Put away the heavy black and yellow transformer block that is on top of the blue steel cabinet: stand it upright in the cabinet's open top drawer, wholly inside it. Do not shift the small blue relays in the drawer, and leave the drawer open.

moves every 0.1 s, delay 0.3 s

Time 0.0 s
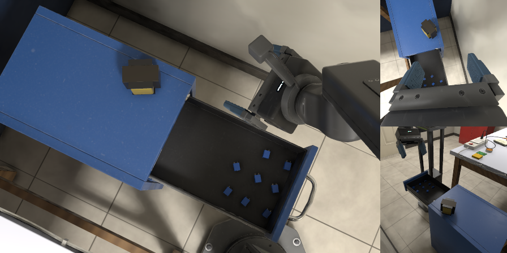C582 R519663295449575543552487585094

hold
R495504501500499500500
R488510504499497500500
R480517507499494501500
R473522509499491502500
R468526510498489502500
R465528511497488502500
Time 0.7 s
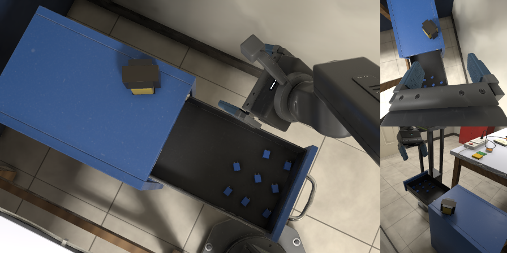C582 R513668297446575538546489588094

R464530512497487502500
R463530512498486502500
R463529511498485502500
R463529511498485502500
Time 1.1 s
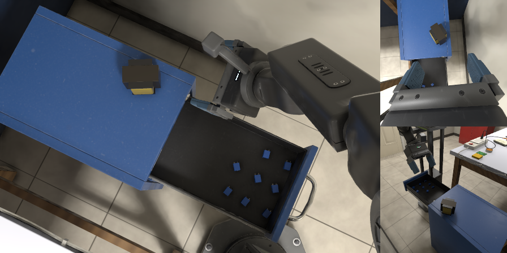C582 R500678302439574527532493594094

R463529512497486502500
R463528512497487502500
R465526511498489502500
R469524510499491502500
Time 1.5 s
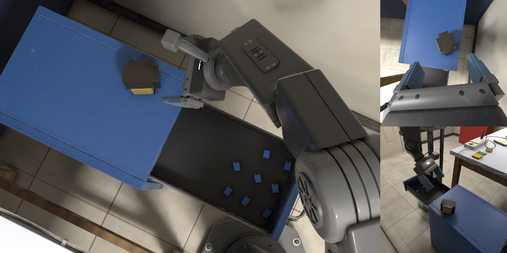C582 R484691306433573510511497599094

R476519509499493501500
R483513507
R489507504
R495503502501500501500
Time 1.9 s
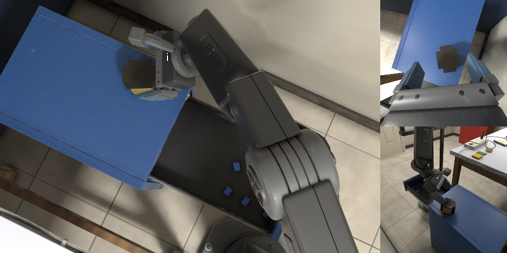C582 R472701310431572498497500600094

hold
R501500500500500500500
hold
hold
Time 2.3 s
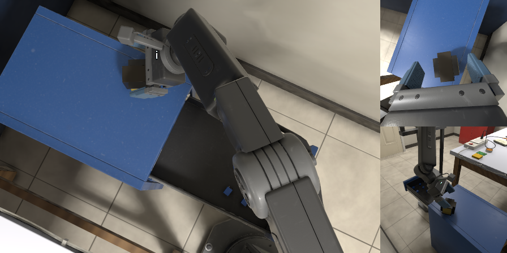C582 R469703311430572497496500600094

R499508500
R497516500
R496522500
R496523500
R496522500
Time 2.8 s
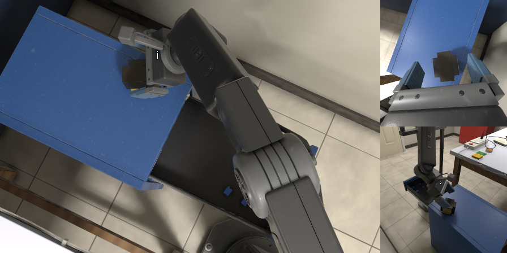C582 R468705311430572497496500600094

R497518500
R498513500
R499508500
R499504500
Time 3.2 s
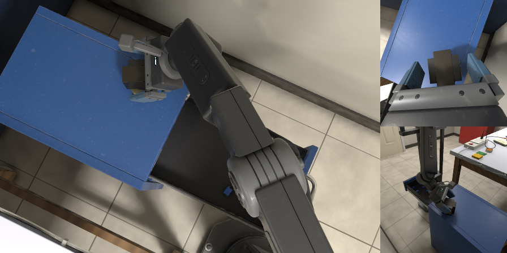C582 R467715311430572497496500600094

hold
hold
hold
R500500500500500500460
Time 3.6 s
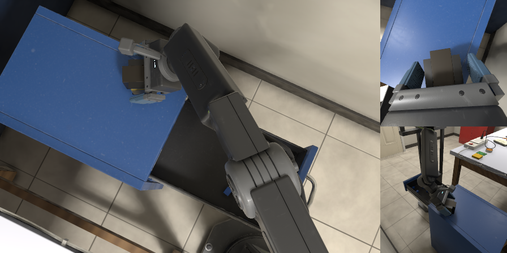C582 R466717311430572497496500600094

R500500500500500500460
R500500500500500500460
hold
R500500500500500500460
R500500500500500500460
R500500500500500500460
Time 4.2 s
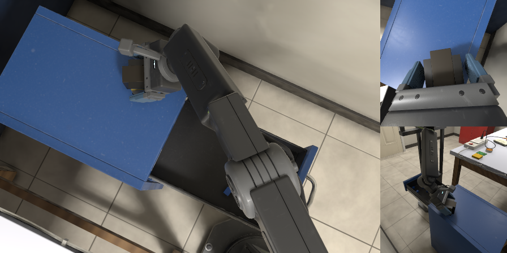C582 R466717311430572497496500600073

R500500500500500500460
R500500500500500500490
R500500500500500500490
R500497500500500500490
R500493500
R500486501
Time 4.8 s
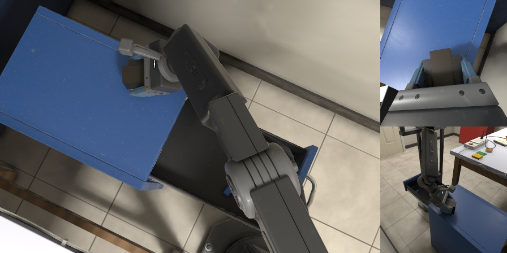C582 R466717311430572497496500600062

R499480502
R500479502
R501481501
R501485501
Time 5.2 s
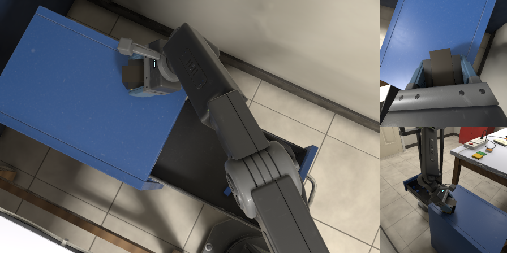C582 R466713311431572497496500600062

hold
hold
hold
R507496493500502501500
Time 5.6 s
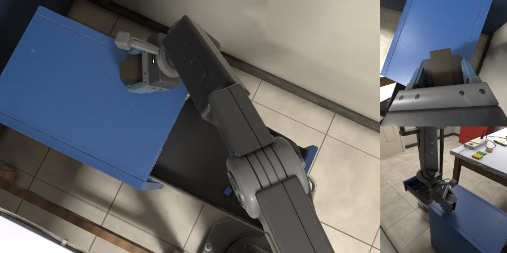C582 R466709311430572497496500600062

R515495484500504501500
R523495475500507500500
R527495469500509500500
R532495463499512500500
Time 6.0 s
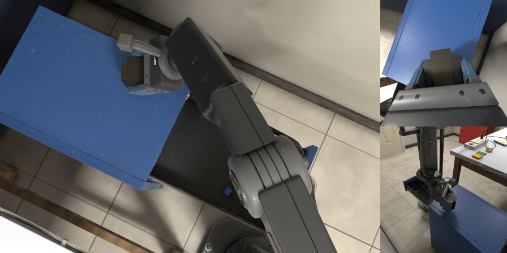C582 R470708307430571500500500600062

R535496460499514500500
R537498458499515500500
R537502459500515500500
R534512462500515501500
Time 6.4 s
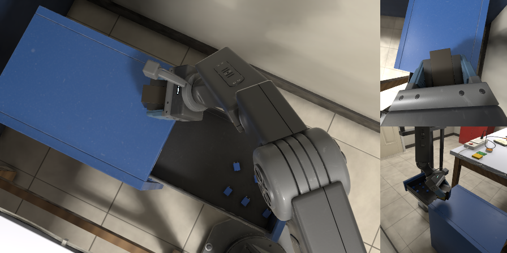C582 R484707291431571513519500598062

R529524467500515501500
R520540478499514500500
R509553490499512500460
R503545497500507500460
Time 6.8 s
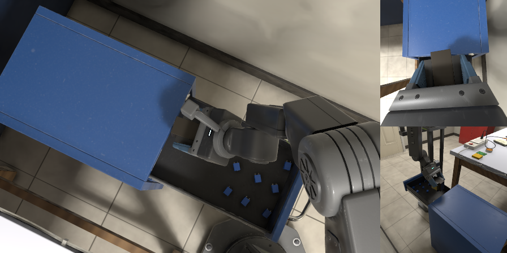C582 R496712278435571527538500593053

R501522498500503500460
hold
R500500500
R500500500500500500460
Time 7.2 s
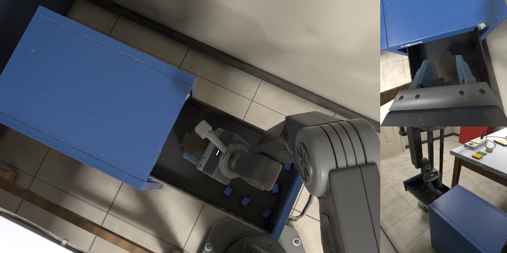C582 R499728276438571534548500587052

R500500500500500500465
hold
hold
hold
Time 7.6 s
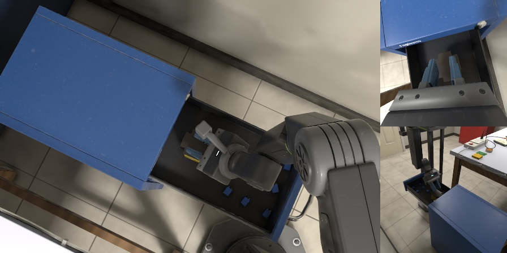C582 R499728276438571534549500587017

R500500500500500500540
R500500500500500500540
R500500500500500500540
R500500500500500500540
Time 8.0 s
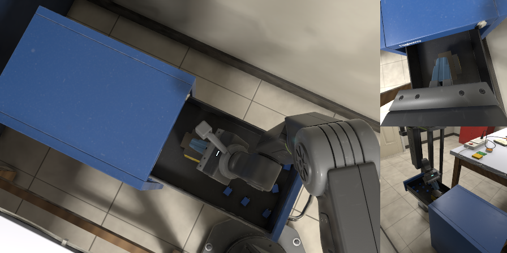C582 R499728276438571534549500587000

R500500500500500500540
R500500500500500500540
R500500500500500500540
R500500500500500500540
R500500500500500500540
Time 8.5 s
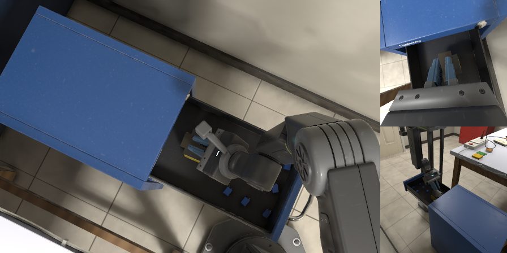C582 R499728276438571534549500587025

R500500500500500500540
R500500500500500500540
R500500500500500500533
hold
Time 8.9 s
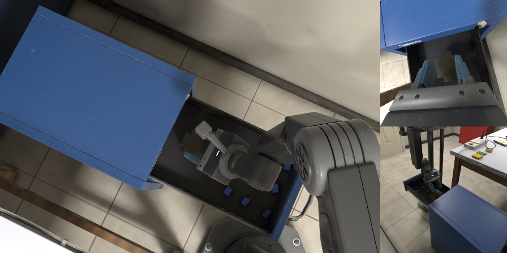C582 R499728276438571534549500587056

hold
hold
hold
R500501500
